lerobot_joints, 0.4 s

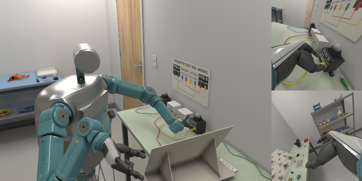R joints 28 46 9 141 15 -101 112, 483 -402 388, 89 19 -42, 21 -98 0, 57, tips 15 -2 124, 15 96 126, 6 44 74. L joints 70 35 -96 70 24 -103 -159, 561 448 73, 65 55 -52, 67 -75 4, 21, tips 15 -22 124, 15 -72 125, 7 -44 74. Torso joints 336. Base. Camera 663 -953 849, -30 89 -35, 95 30 -4
{"right_j1.pos": 28.3, "right_j2.pos": 46.3, "right_j3.pos": 8.7, "right_j4.pos": 140.9, "right_j5.pos": 14.8, "right_j6.pos": -101.1, "right_j7.pos": 112.4, "right_grip.pos": 59, "right_thumb_x.pos": 15.0, "right_thumb_y.pos": -2.5, "right_thumb_z.pos": 124.4, "right_index_x.pos": 15.1, "right_index_y.pos": 95.7, "right_index_z.pos": 125.5, "right_middle_x.pos": 6.0, "right_middle_y.pos": 43.5, "right_middle_z.pos": 74.4, "left_j1.pos": 69.8, "left_j2.pos": 35.4, "left_j3.pos": -96.0, "left_j4.pos": 70.5, "left_j5.pos": 24.0, "left_j6.pos": -103.2, "left_j7.pos": -159.2, "left_grip.pos": 21, "left_thumb_x.pos": 15.2, "left_thumb_y.pos": -22.2, "left_thumb_z.pos": 124.0, "left_index_x.pos": 15.2, "left_index_y.pos": -72.1, "left_index_z.pos": 125.1, "left_middle_x.pos": 6.6, "left_middle_y.pos": -43.6, "left_middle_z.pos": 73.6, "t1.pos": 336.0, "forward.pos": 0.0, "left.pos": 0.0, "turn_left.pos": 0.0}

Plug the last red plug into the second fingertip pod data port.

{"right_j1.pos": 28.3, "right_j2.pos": 46.3, "right_j3.pos": 8.6, "right_j4.pos": 140.8, "right_j5.pos": 14.8, "right_j6.pos": -101.2, "right_j7.pos": 112.4, "right_grip.pos": 59, "right_thumb_x.pos": 15.0, "right_thumb_y.pos": -2.4, "right_thumb_z.pos": 124.4, "right_index_x.pos": 15.1, "right_index_y.pos": 95.9, "right_index_z.pos": 125.5, "right_middle_x.pos": 5.7, "right_middle_y.pos": 43.6, "right_middle_z.pos": 74.1, "left_j1.pos": 70.6, "left_j2.pos": 46.6, "left_j3.pos": -101.7, "left_j4.pos": 94.1, "left_j5.pos": 15.5, "left_j6.pos": -101.8, "left_j7.pos": -159.6, "left_grip.pos": 22, "left_thumb_x.pos": 15.6, "left_thumb_y.pos": -22.0, "left_thumb_z.pos": 124.1, "left_index_x.pos": 15.3, "left_index_y.pos": -72.3, "left_index_z.pos": 125.0, "left_middle_x.pos": 6.6, "left_middle_y.pos": -43.7, "left_middle_z.pos": 73.8, "t1.pos": 336.0, "forward.pos": 0.1, "left.pos": 0.1, "turn_left.pos": 0.0}
